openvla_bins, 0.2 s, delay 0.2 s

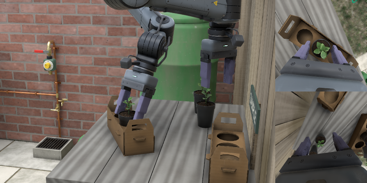R 231 -30 1078, 0 96 28, -86 14 -48, 75. L -25 65 1060, -32 95 -1, -66 -21 72, 72. Base. Camera 439, 0 -96 -28

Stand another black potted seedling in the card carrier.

128 127 136 128 128 128 204 128 121 126 128 128 128 194 128 128 128
